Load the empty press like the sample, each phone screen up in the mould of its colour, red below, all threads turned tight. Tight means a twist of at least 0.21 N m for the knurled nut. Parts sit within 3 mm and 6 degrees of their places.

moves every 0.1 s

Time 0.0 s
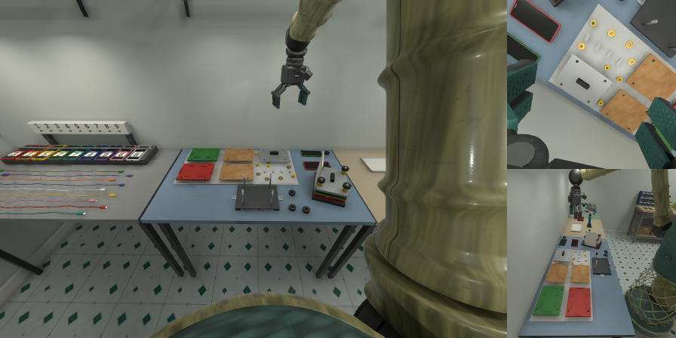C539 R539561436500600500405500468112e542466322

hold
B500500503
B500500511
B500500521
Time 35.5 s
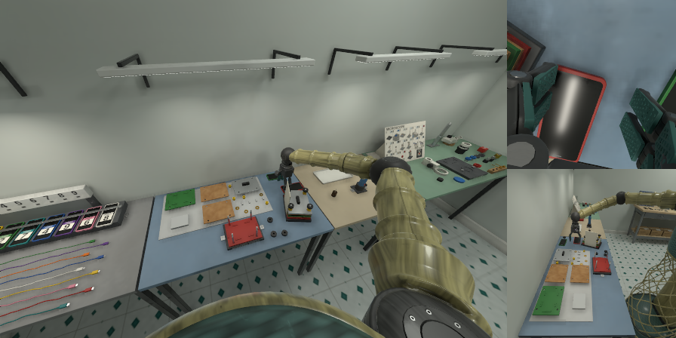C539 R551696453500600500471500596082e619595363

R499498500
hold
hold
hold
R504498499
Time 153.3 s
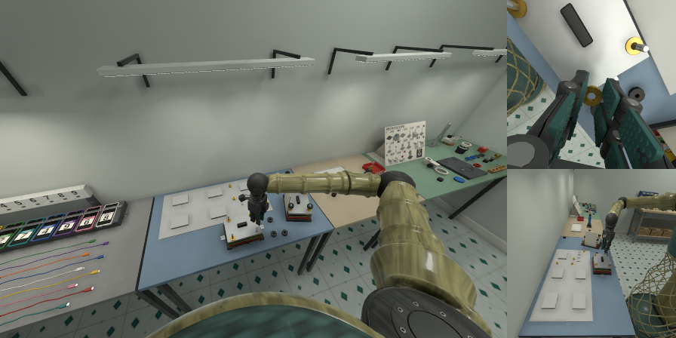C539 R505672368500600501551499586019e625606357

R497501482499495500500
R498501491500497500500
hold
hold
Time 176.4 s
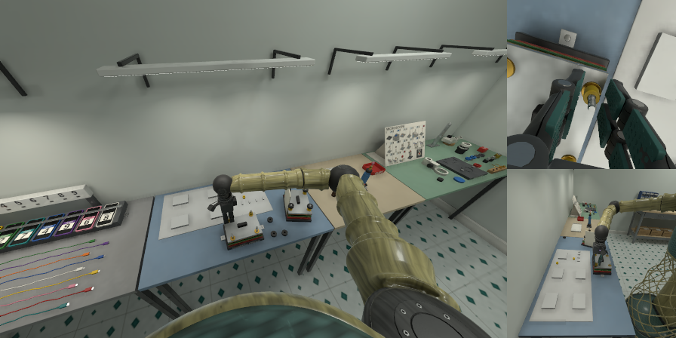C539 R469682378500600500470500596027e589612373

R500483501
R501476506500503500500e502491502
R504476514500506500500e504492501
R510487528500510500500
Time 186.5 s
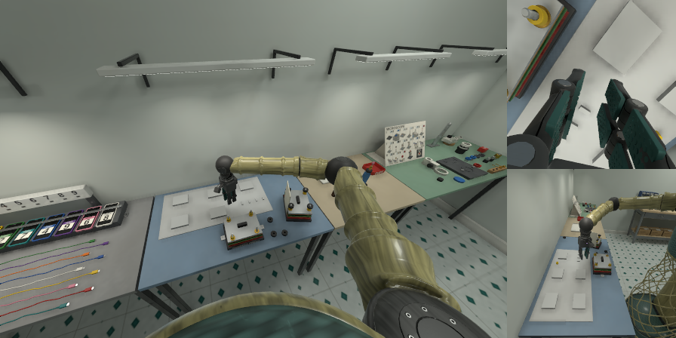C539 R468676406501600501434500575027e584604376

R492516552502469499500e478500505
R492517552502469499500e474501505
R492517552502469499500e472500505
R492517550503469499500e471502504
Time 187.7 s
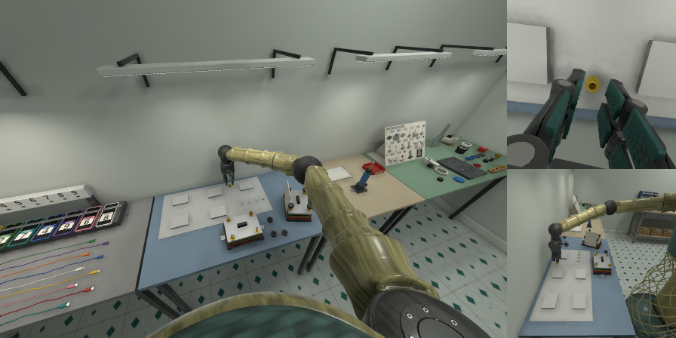C539 R461691454500600505401500488027e555606380

hold
R499508499
R499515499
R500517499
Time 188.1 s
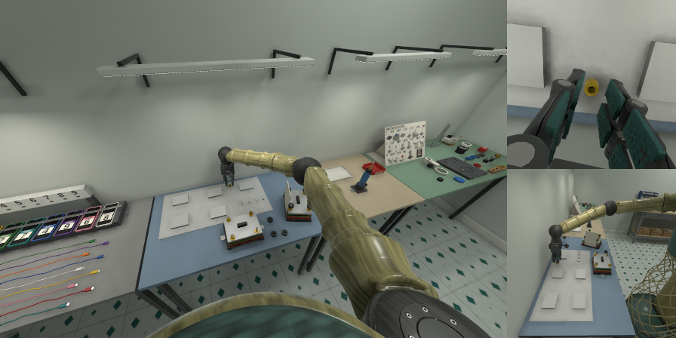C539 R461694453500600505401500488027e554608380

R500514499
R500507499
hold
hold
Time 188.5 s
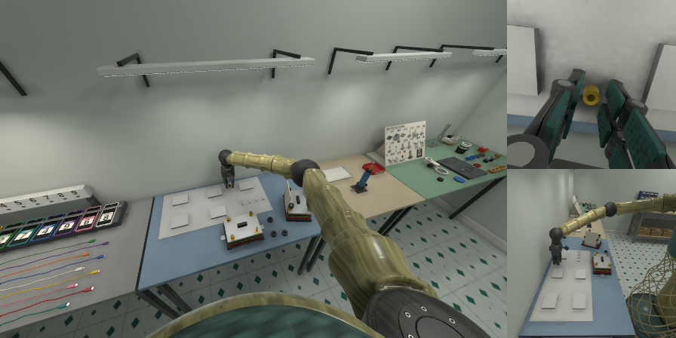C539 R461698453500600505401500488027e553610379

R500500500500500500473
hold
hold
hold
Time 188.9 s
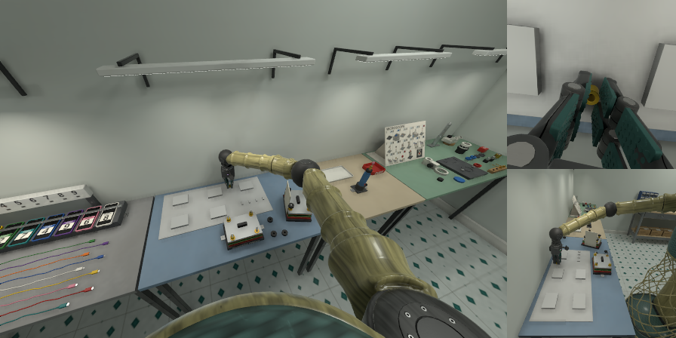C539 R461698453500600505401500488013e553610379

hold
hold
R501491498
R502483494500501500500
R507479484500503500500
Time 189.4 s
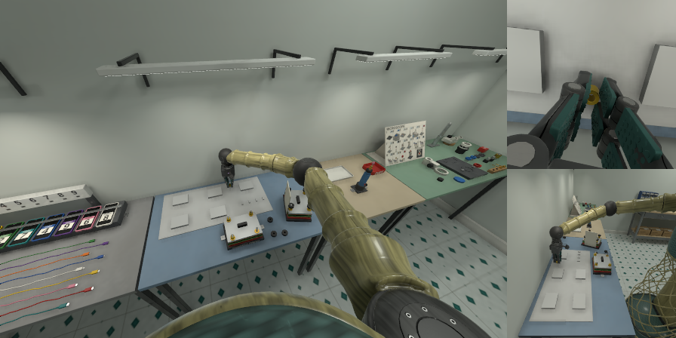C539 R461694452500600505401500489013e556607379

R512481473500505500500
R518482463500507500500e541493498
R521482457499508500500e545494495
R523482454499509500500e544493494
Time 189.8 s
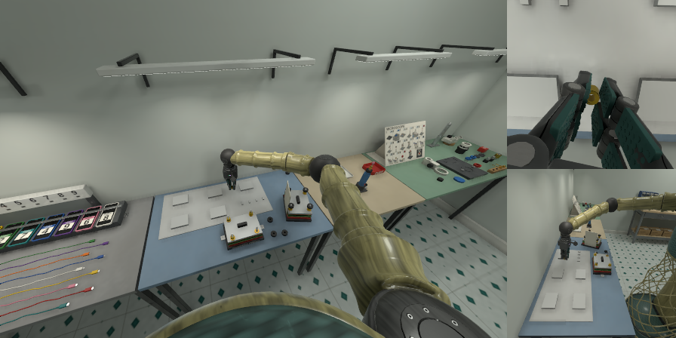C539 R469686437500600507400500498013e573604379

R522481453498509500500e541492493
R522481452498509500500e539492492
R522482453499509500500e537492491
R523482452499509500500e535493490
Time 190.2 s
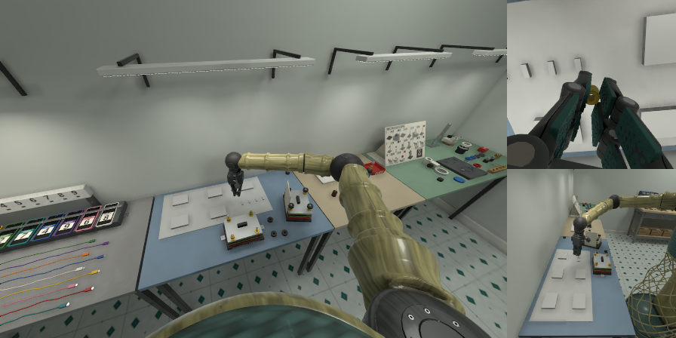C539 R479678417500600506401500512013e591600375

R523482452498509500500e534494489
R523484452498509499500e531494489
R523487452499510499500e530496488
R523490451499510500500e529497487
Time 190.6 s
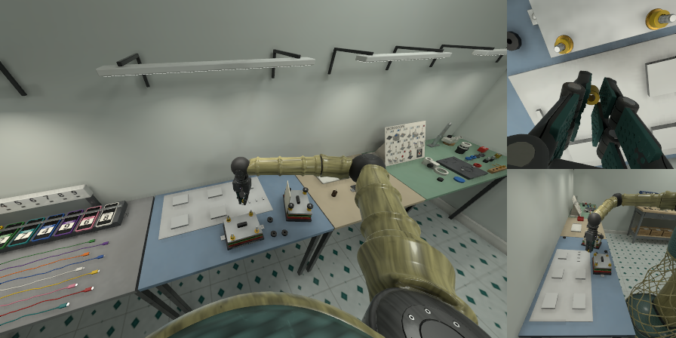C539 R489671396501600506403500526013e606597370

R523494450499509500500e527497487
R523498451499509499500e525499487
R522500453499509499500e524504486
R519502459498508500500
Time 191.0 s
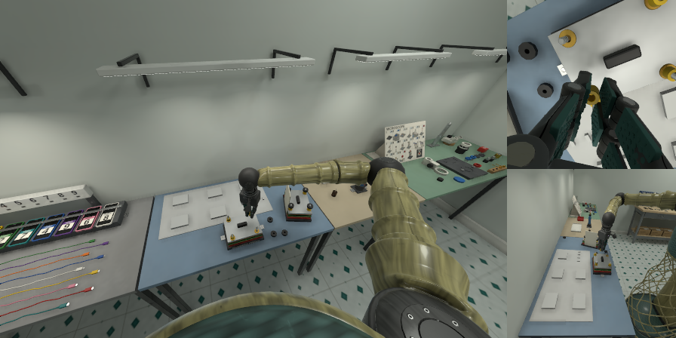C539 R499669375502600505408500539013e617597364

R516502466499507500500
R511501476499505500500
R507501483499503500500
R504501491
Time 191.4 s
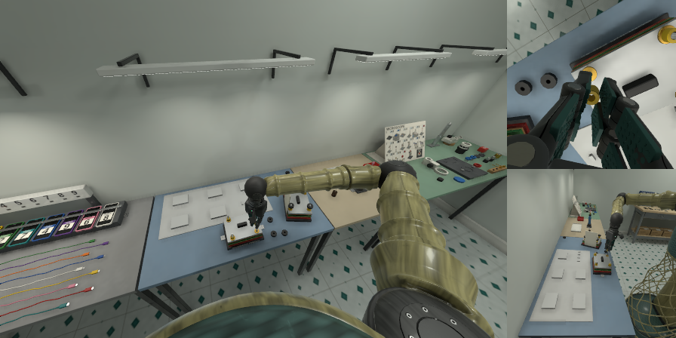C539 R505670363502600504411500546013e623597361

hold
hold
hold
R499504500501500499500
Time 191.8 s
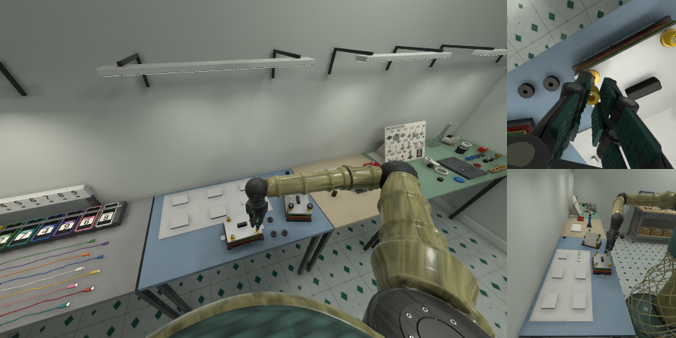C539 R505670363502600504411500547013e624597360

R499508499
R500513499
R500515500e498508499
R500513500e498508499
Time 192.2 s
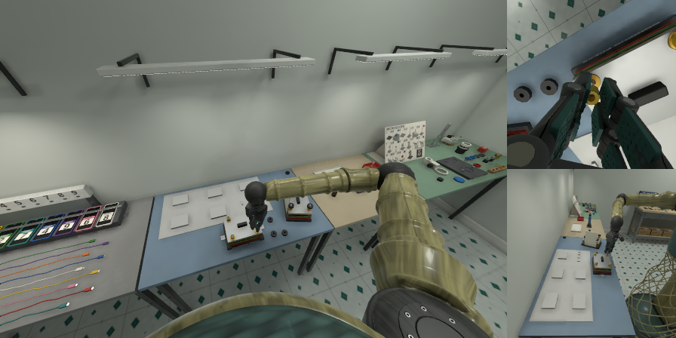C539 R505675362503600505411501547013e622600361

R500510500e499506499
R500506500e500504499
hold
hold
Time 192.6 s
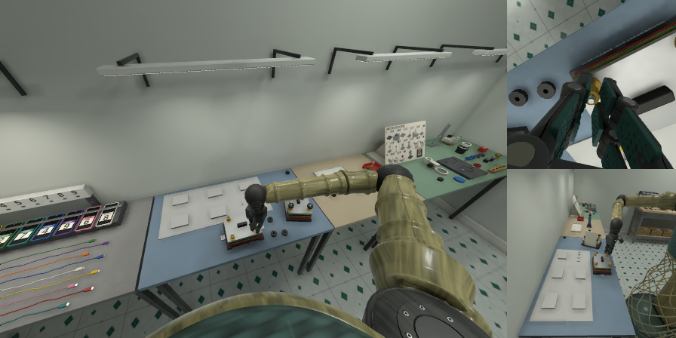C539 R505678362503600505411500547013e622601360

hold
R500501500
R500502500500500499500
R500502500
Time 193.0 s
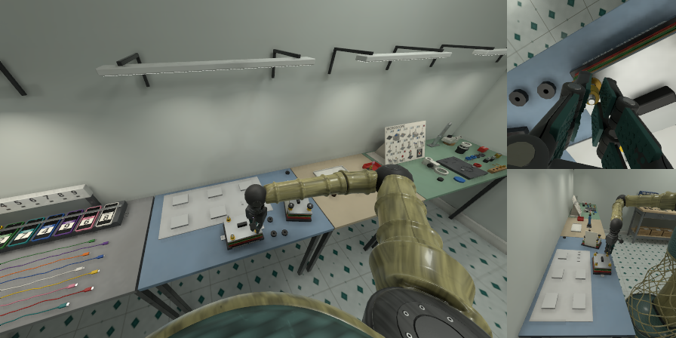C539 R505678363504600505411501547013e622601360

R499501500
R499501500
R498501499
hold
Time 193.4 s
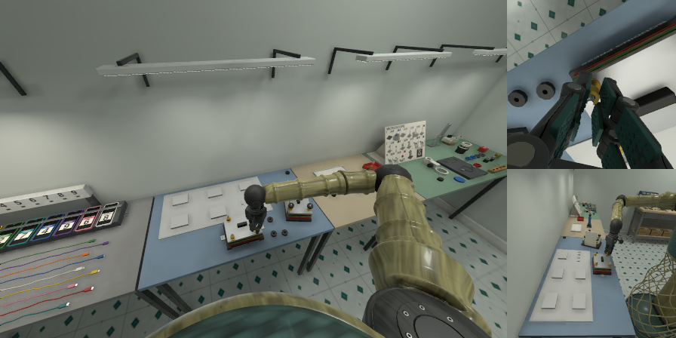C539 R505679362504600505412501547013e622601361

R500500499
R501500499
hold
R500501500
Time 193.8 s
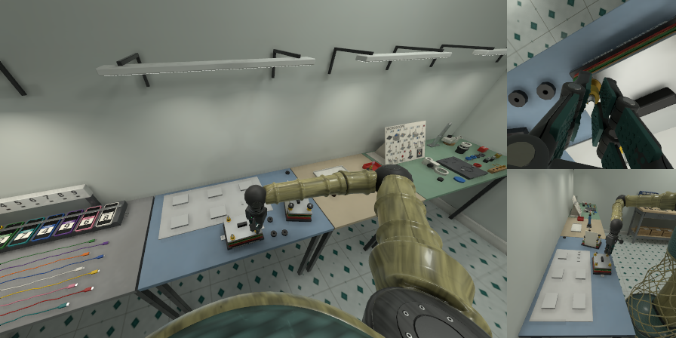C539 R505679362504600505411501546013e622601360

R500503500
R500504500
R499503500
R499503500
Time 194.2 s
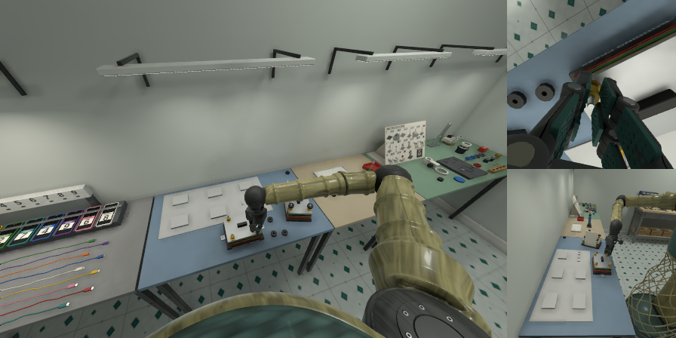C539 R505681363504600505411501547013e622602361

R499504500
R499503499500500500514
R500501499
hold
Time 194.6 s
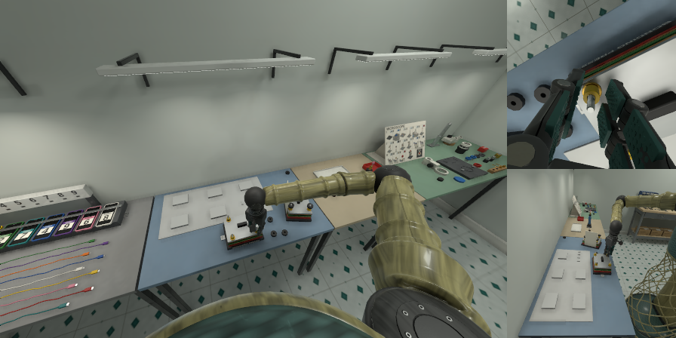C539 R505682362504600505412501547027e621602361

hold
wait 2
R499492500
R500484501500500500516
R503477504500497500500e505491498
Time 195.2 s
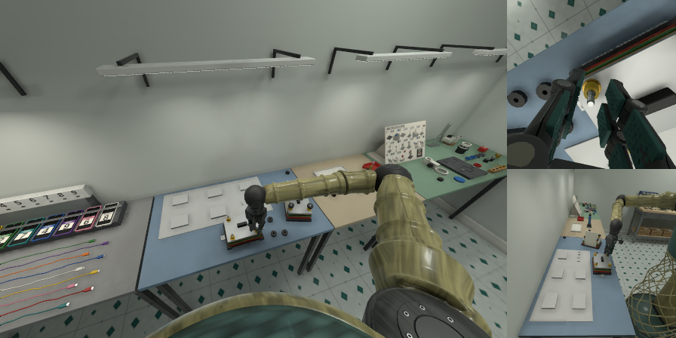C539 R505678363504600505411501547031e622600361

R507475509500491500500
R516482521499480500500
R523494531498471499500
R525509534497469499500e518494488
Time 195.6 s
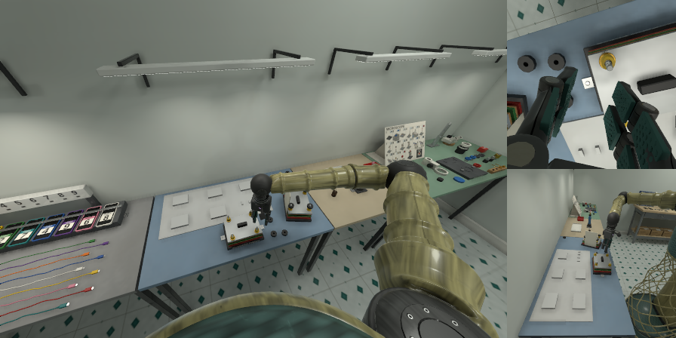C539 R512671371503600504402502520043e629594358

R523521532497471500500e514501489
R519530527498476501500e510506491
R515533521499480501500
R513531516499484500500
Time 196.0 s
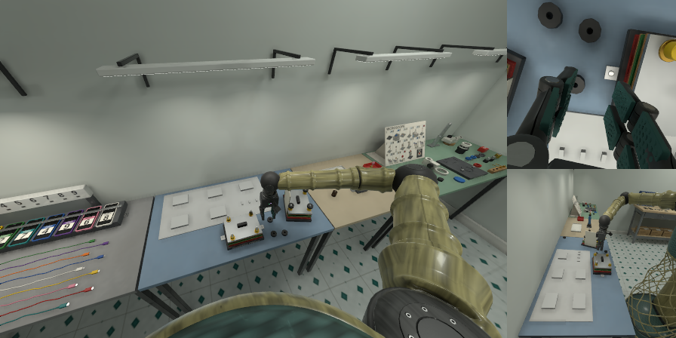C539 R520683384501600500402501482043e633596354

R510525514500487500500
R507518510500490500500
R505512506500493500500
R502506503
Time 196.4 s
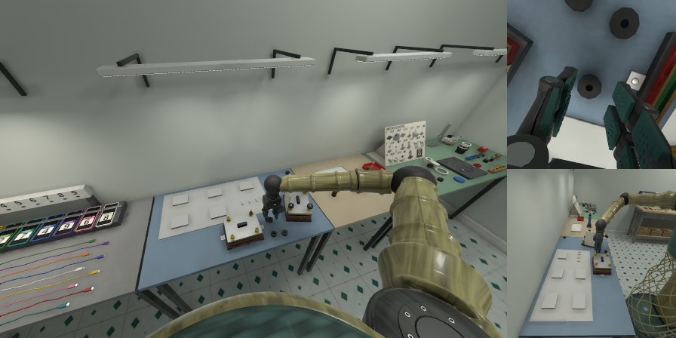C539 R524692388501600499406500466043e633597353

hold
hold
hold
R500505500
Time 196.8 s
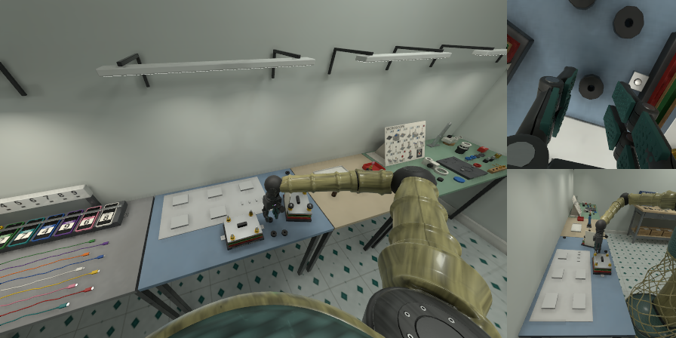C539 R524693389500600500406500466043e633598353

R500511500
R500513500
R499512500e499509499
R499510499e499508499
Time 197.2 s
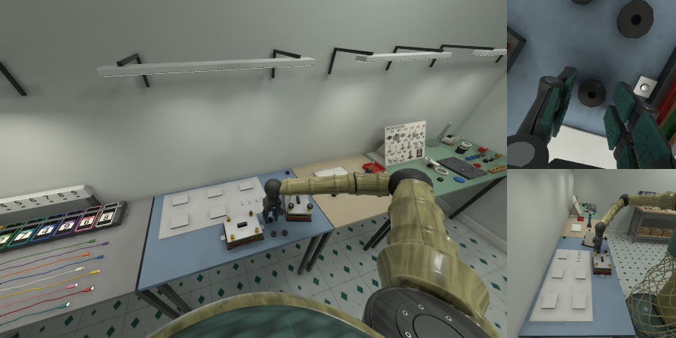C539 R524699389501600500406500466043e632600353

R500508499
R500504500
hold
R499500500
R499500500500500500477
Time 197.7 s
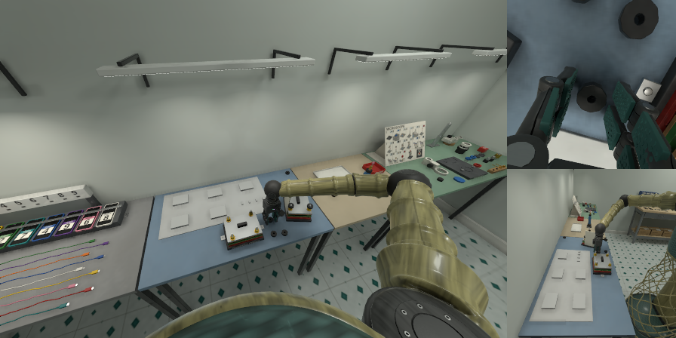C539 R524700389500600500406500466043e632601354

hold
hold
hold
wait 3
R500499500500500500490
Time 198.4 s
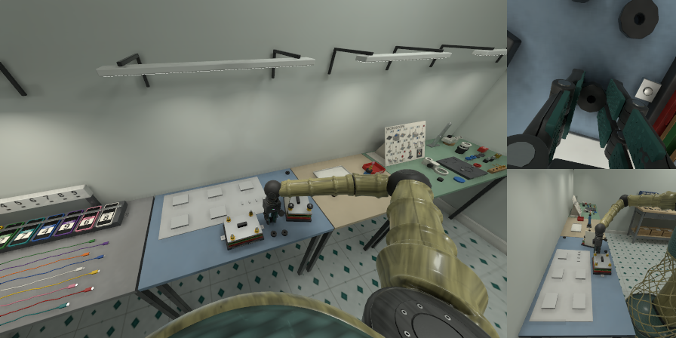C539 R524700389500600500406500466027e632601354

hold
hold
hold
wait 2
R499492499500499500500
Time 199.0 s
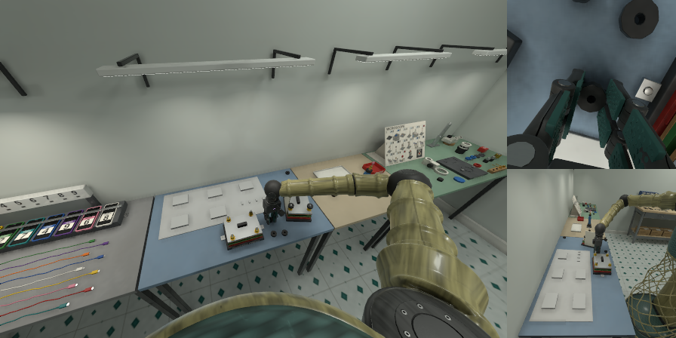C539 R524700389500600500406500466027e632601353

R497483499500498500500
R493474499500495500500
R487468499500491500500
R481462499500487500500e492490508
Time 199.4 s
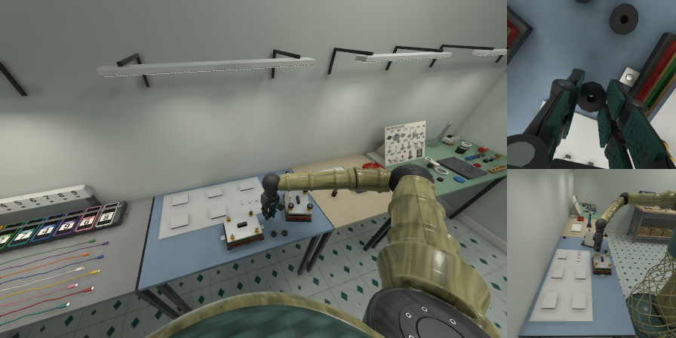C539 R520688389500600500410500456027e631597355

R476459498500483500500
R471462497500479499500
R467468498500476499500
R466479498500476500500e473495518
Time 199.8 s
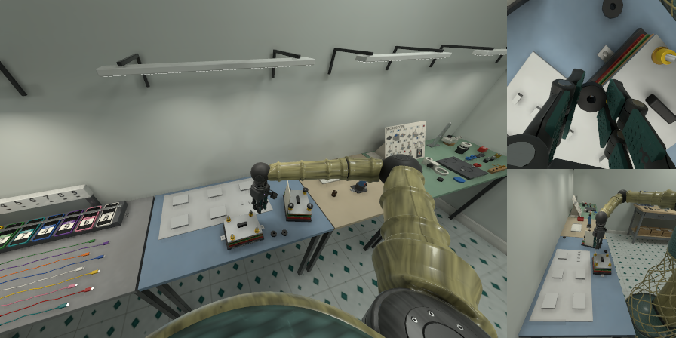C539 R507672388501600500430501429027e624591361

R469489499499478500500e477500515
R476495499500482500500
R484499499500488500500
R491500498500494500500
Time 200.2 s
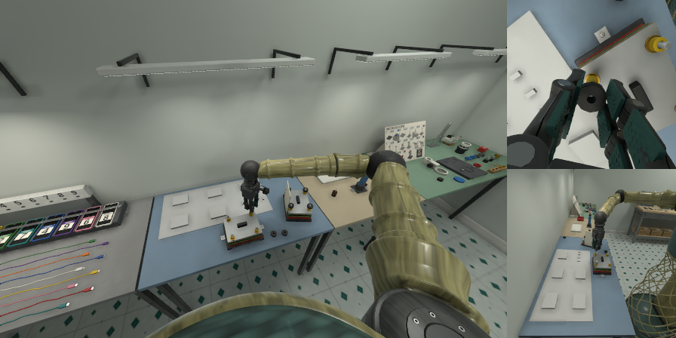C539 R498670387501600500448500414027e615591367

hold
hold
hold
R500504500500500501500
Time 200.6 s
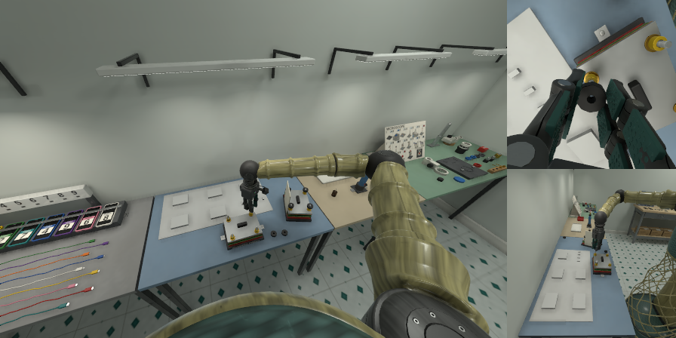C539 R497670387500600500449500414027e614591367

R501509500
R501512500
R500513500
R499512500
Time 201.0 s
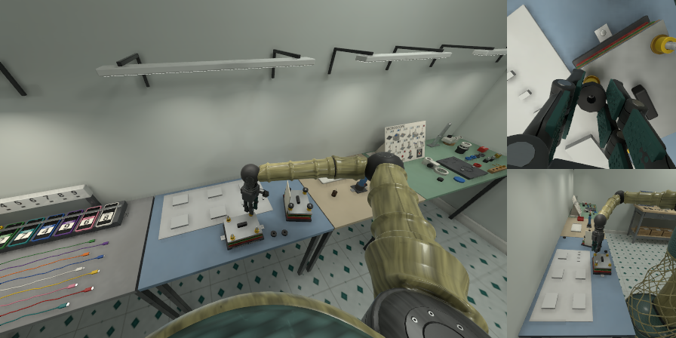C539 R498676387500600500449500414027e614593367

R500509500
R500504499
R500501499
hold
hold
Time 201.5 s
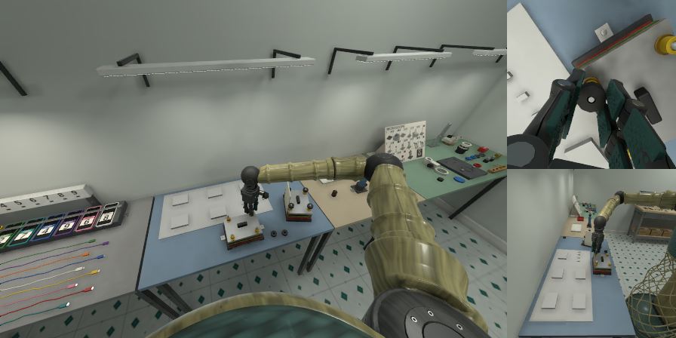C539 R498678387500600500449500414027e614594367

R500500500500521500500e502507498
R500500500500542500500
R500500500500549500500
R500500500500550500500e502507498
